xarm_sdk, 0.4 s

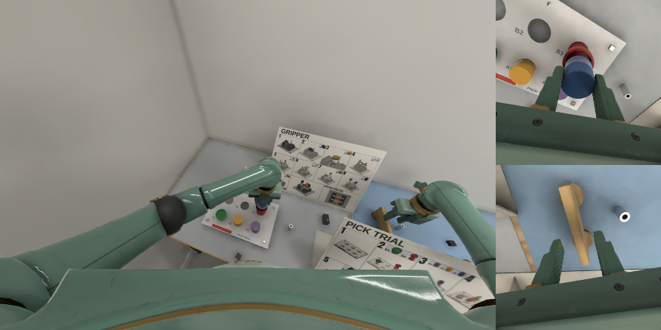R 318 -570 94, 1 1 -100, -22 -98 -2, 40. L 376 -59 125, 0 0 -100, -7 -100 0, 37. Base. Head 0 53. Camera 97 0 737, 60 0 -80, 0 -100 0
right.set_servo_cartesian([318.0, -570.5, 93.8, -179.1, -0.3, -12.7])
right.set_gripper_position(307)
left.set_servo_cartesian([375.7, -58.9, 125.4, -180.0, 0.1, -4.3])
left.set_gripper_position(290)
base.move(0.0, 0.0, 0.0)
head.move(0.1, 53.1)

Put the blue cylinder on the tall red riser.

right.set_servo_cartesian([318.0, -570.6, 93.9, -179.0, -0.4, -12.6])
left.set_servo_cartesian([376.2, -58.6, 111.3, -180.0, 0.1, -4.3])
left.set_gripper_position(207)
base.move(0.1, 0.1, 0.0)
head.move(0.2, 53.0)
